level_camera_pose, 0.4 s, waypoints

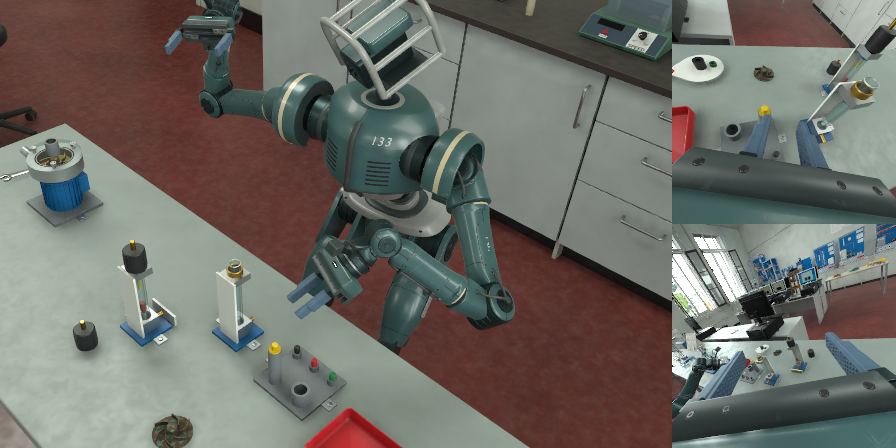R -287 702 1515, -23 8 -97, -97 11 24, 110. L -25 982 995, -75 58 -31, -38 0 92, 36. Base. Camera 1151, 3 62 79, 100 -5 0
R428676629477508403403511524110 L494746499425558469462500592036 B500500500

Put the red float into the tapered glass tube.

L504769493426558466458500591036
